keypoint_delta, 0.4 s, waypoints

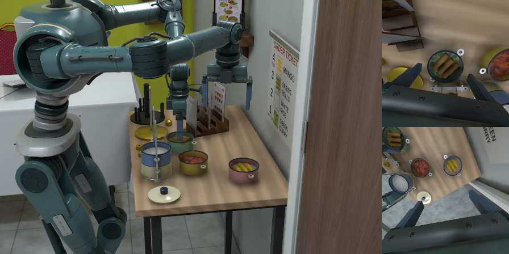R 100 540 1380, 0 100 1, 99 0 -17, 110. L -43 736 1644, 0 100 0, 3 0 -100, 110. Base. Camera 812, 0 41 91, 100 1 0

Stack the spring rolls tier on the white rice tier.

R500500500 L501519499500500497500500506 B500500500
